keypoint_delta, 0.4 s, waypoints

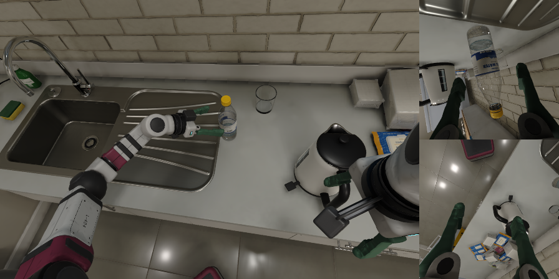R 176 375 72, 0 100 0, -13 0 99, 92. L -63 616 438, 78 50 38, -44 0 90, 100. Camera 741, -10 86 51, 99 12 0

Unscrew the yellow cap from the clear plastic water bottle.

R500500500413500533588500467 L538519513504500490494500511
